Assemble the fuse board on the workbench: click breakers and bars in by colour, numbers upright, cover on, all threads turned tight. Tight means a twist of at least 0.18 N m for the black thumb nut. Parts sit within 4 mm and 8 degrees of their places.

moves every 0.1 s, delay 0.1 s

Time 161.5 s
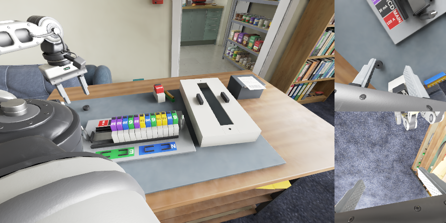C539 R606533205500600500434500575110e577494141 L417578361500600500442500419058e393522293 E549540

L475504505500481500500
L475503505501481500500
L474504505500480500500
L475504505500480500500
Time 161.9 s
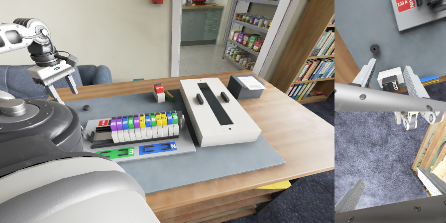C539 R606533205500600500434500575110e577494141 L406580363501600500467500405058e393523292 E549540

L475504506500481501500
L475504506500481501500
L475503505500481500500
L476503504500482500500
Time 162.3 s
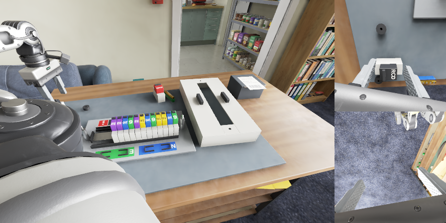C539 R606533205500600500434500575110e577494141 L395582365500600500496500400058e393522293 E549540

L481503504500486500500e501503503
L488502503500490500500e500505503
L494501502500495501500
hold
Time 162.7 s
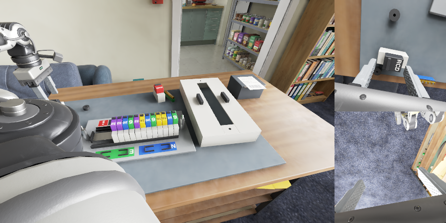C539 R606533205500600500434500575110e577494141 L388583367501600500515500401058e393524295 E549540

hold
hold
L501505497501499500500
L501510494
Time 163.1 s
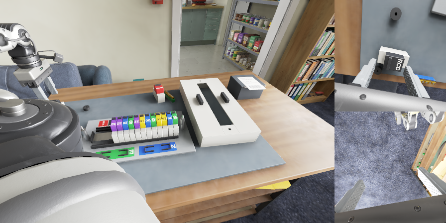C539 R606533205500600500434500575110e577494141 L388583367500600500516500401058e393524295 E549540

L500516495
L500519498
L500517500
L501511500500499500500
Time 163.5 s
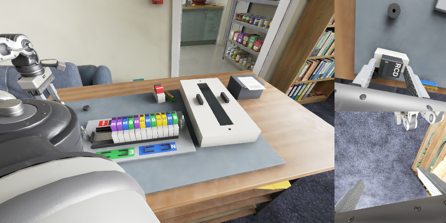C539 R606533205500600500434500575110e577494141 L388590365500600501516501401058e393525293 E549540

L500506500
hold
L500500500
L500499500500500500471
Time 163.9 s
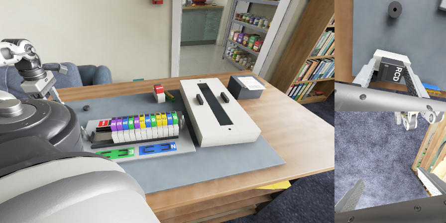C539 R606533205500600500434500575110e577494141 L388593365500600501517501402058e393526294 E549540

hold
L500500500
hold
L500499500
L502494499
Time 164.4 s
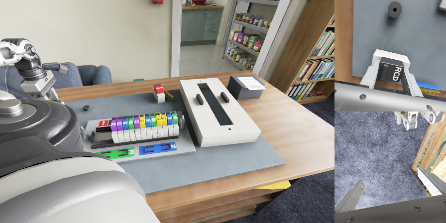C539 R606533205500600500434500575110e577494141 L388592365500600500517500402042e393526294 E549540

L505488497
L513480493
L520475489
L528471485e498492485
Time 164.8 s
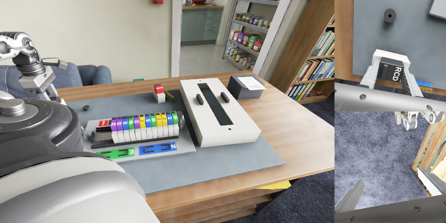C540 R606533205500600500434500575110e577494140 L391588364500600501517501402042e392524292 E549540

L534470482
L538472480500501499500
L540476479
L542483478
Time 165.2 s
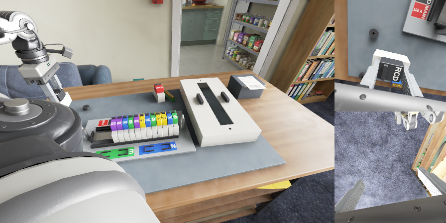C539 R606532205500600500434500575110e577494141 L404575356500600501517501401042e392519285 E549540

L544489477e500496493
L546494477e500499497
L546496477e500500500
L545498476
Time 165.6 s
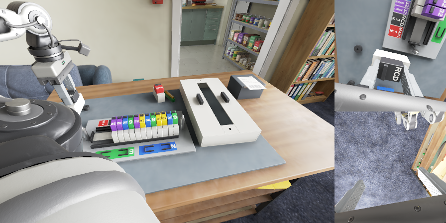C539 R606533205500600500434500575110e577494141 L425570346500600501516501401042e392517281 E549540

L544499477
L540500480
L534500483499501500500
L524500488
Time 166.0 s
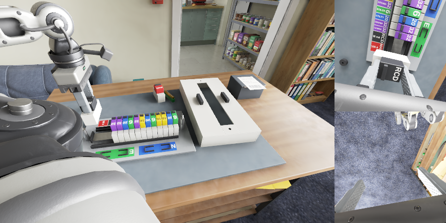C539 R606533205500600500434500575110e577494141 L443570336500600501516501401042e392516284 E549540

L515500492
L507500496
hold
L500499500
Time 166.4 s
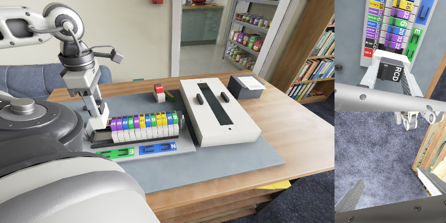C539 R606533205500600500434500575110e577494141 L448570333500600500516500401042e393515287 E549540

hold
L500500500
L501506501
L502514501
L502523501500500499500e500506504
L503529501
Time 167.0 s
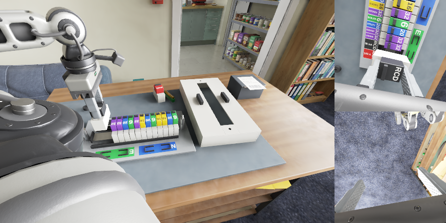C539 R606533205500600500434500575110e577494141 L449572334500600500516500401042e393515288 E549540

L503528501
L502524500
L501518500
L500513500
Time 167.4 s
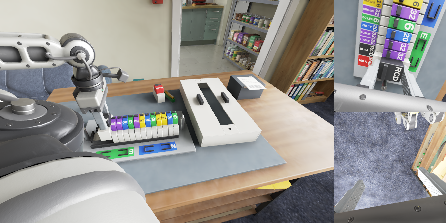C539 R606533205500600500434500575110e577494141 L450584334501600500516500401042e393516290 E549540

L500510500
L500510500
L500515500
L500517500
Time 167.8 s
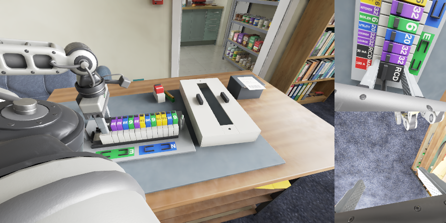C539 R606533205500600500434500575110e577494141 L450588334500600501516501401042e394516292 E549540

L500514501
L500508501
L500502500
L500497500
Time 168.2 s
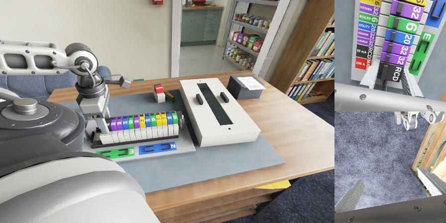C539 R606533205500600500434500575110e577494141 L450588334500600501516501401042e394516292 E549540

L500496500
hold
hold
L500496500500500499513
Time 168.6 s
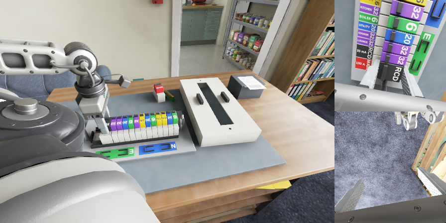C540 R606532205500600500434500575110e577494141 L450588334500600501516501401042e394516291 E549540

hold
L500496500
hold
L500500500
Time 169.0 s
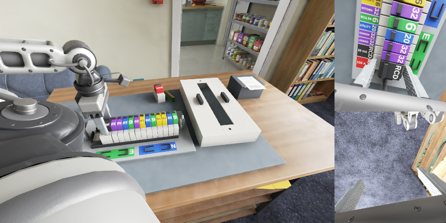C539 R606533205500600500434500575110e577494141 L450587334501600501516501401055e394516291 E549540

L500494500
L500486500e499502497
L501476502e499503498
L504469505499499500500e501502505
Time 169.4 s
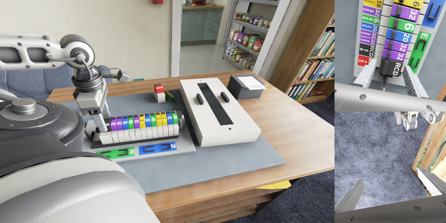C539 R606533205500600500434500575110e577494141 L450582334501600501516501401055e393516290 E549540

L509471513499498500500e504502517
L514478523500498500500
L520488533500497501500
L525496539500496501500
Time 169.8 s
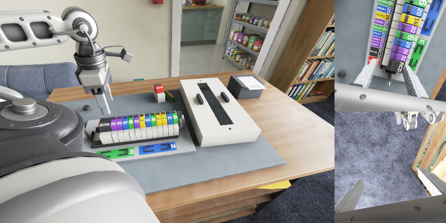C539 R606533205500600500434500575110e577494141 L453572340501600501518500402055e395517296 E549540

L528503543500496500500
L528506544500496500500
L527509544500496500500
L527511544500496500500
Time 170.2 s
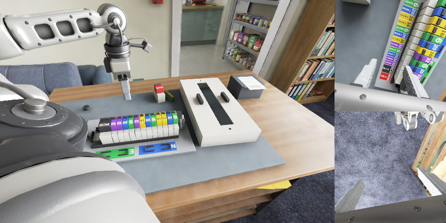C539 R606533205500600500434500575110e577494141 L466572360500600500524500403055e405522317 E549540

L527512544501496500500
L528513543501496500500
L527512543501497500500
L527511543501497500500
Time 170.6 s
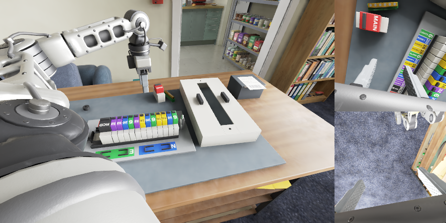C539 R606533205500600500434500575110e577494141 L478577378501600499530499405055e420534333 E549540

L524510539501497501500e541516520
L520509532501497501500
L514505524502498500500
L508503516502499500500
